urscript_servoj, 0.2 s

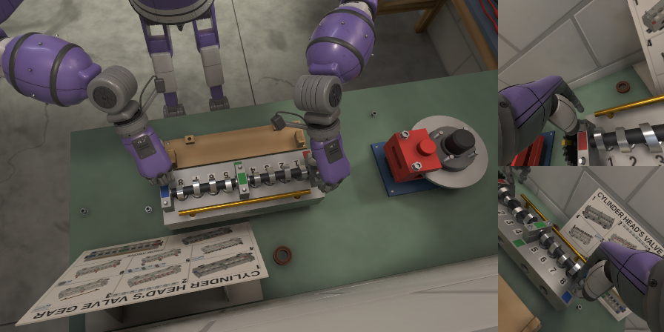R joints 115 37 -101 103 59 -59 60, 556 -67 160, 0 0 -100, 96 29 0, 8, tips 16 30 124, 16 64 125, 6 43 74, -10 40 66. L joints 111 47 -96 84 58 -64 63, 637 268 160, 0 0 -100, -96 -29 0, 8, tips 15 -30 124, 15 -64 125, 6 -44 74, -10 -40 66. Torso joints 470. Base. Camera 843 51 868, -35 9 -93, 19 98 3
servoj([2.0046, 0.6495, -1.7587, 1.8031, 1.0304, -1.0278, 1.0470]) # right
rq_move(233) # right
set_thumb([0.016, 0.030, 0.124]) # right
set_index([0.016, 0.064, 0.125]) # right
set_middle([0.006, 0.043, 0.074]) # right
set_ring([-0.010, 0.040, 0.066]) # right
servoj([1.9377, 0.8173, -1.6728, 1.4583, 1.0138, -1.1211, 1.1000]) # left
rq_move(233) # left
set_thumb([0.015, -0.030, 0.124]) # left
set_index([0.015, -0.064, 0.125]) # left
set_middle([0.006, -0.044, 0.074]) # left
set_ring([-0.010, -0.040, 0.066]) # left
set_torso([0.470])
set_base([0.000, 0.000, 0.0000])

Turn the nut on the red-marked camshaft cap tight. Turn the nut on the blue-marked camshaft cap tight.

servoj([2.0003, 0.7107, -1.7552, 1.7935, 1.0580, -0.9966, 0.9735]) # right
rq_move(231) # right
set_thumb([0.015, 0.030, 0.124]) # right
set_index([0.015, 0.064, 0.125]) # right
servoj([1.9303, 0.8734, -1.6628, 1.4642, 1.0236, -1.0970, 1.0518]) # left
set_index([0.015, -0.063, 0.125]) # left
set_middle([0.006, -0.043, 0.074]) # left
set_ring([-0.010, -0.041, 0.066]) # left
set_base([0.000, 0.000, 0.0001])
